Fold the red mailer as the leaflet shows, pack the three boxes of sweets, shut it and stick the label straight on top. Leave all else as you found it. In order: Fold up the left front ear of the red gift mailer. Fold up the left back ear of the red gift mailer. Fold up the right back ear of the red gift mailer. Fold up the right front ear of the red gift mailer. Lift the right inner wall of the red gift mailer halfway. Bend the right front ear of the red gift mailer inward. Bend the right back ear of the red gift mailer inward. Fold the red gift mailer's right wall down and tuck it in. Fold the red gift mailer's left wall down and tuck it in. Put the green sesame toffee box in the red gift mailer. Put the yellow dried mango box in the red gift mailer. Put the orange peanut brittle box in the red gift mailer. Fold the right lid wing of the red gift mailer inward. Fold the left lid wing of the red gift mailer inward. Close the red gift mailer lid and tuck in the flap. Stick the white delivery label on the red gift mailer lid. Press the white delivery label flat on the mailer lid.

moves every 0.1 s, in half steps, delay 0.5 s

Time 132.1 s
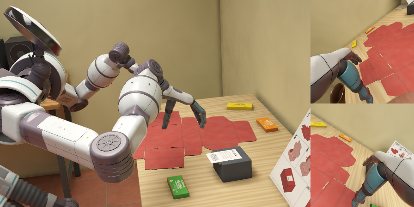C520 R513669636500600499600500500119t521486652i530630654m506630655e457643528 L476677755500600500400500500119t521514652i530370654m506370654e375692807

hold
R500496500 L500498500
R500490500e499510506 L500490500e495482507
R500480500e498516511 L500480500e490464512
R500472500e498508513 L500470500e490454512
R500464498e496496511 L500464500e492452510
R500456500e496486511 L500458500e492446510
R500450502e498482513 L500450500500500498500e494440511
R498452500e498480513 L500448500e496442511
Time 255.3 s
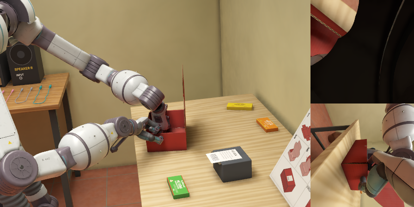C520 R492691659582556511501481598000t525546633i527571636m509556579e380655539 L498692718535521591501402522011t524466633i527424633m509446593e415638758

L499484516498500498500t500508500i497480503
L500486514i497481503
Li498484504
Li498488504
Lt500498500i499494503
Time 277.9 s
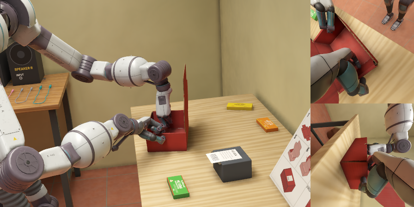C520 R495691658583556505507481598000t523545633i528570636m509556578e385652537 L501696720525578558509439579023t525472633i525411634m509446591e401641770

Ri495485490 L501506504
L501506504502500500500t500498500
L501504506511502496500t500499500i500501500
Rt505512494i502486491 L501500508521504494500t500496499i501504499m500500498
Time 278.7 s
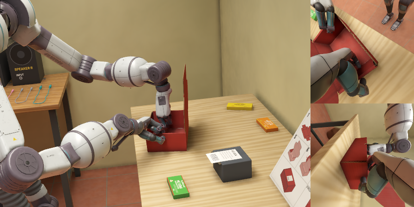C520 R494691658583556505507481598000t523545633i527569636m509556578e385652537 L500696720526577558509438578025t524473634i525409635m509446593e401641770

L500504510520504497500t500496498i501505501m500500498
hold
Lt500495498i501505501m500500498
Li500504501
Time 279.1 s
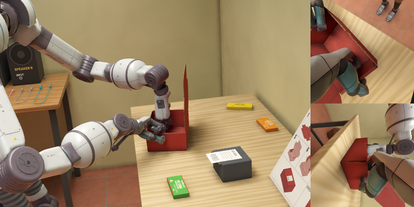C520 R495691659583556505507481598000t524545633i528569636m509556578e385652538 L501695721532564570507425565024t525473634i525410633m509446590e403640769

hold
hold
hold
L501502508508502499500
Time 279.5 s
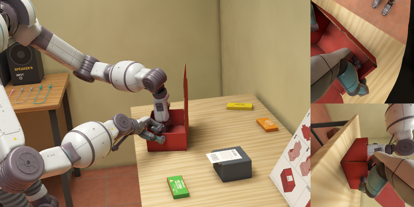C520 R495691658583556505507481598000t524545633i528569636m509556578e385652537 L501695722535556575506419558023t525472634i525412633m509446588e404640768

L501502508516504497500
L501504506520504497500t500499500i500502501
L501504506519504495500
Li500503500m500500501
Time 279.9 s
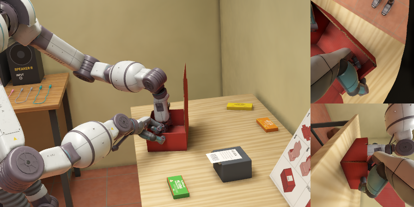C520 R495691658583556505507481598000t524545633i528569636m509556578e385652537 L501695722535556575506419558021t525470633i525412633m509446587e404640768

Lt500498498
Lt500497498i501505499
hold
Rt505511495 Lt499496498i501506499m500500499
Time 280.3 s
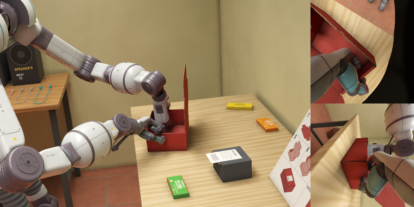C520 R495691658583556505507481598000t524545633i528569636m509556578e385652537 L501694722538548579506413550021t525470634i525412634m509446587e406640767

hold
Lt499495498i501507499m500500498
hold
L501502506i501506499
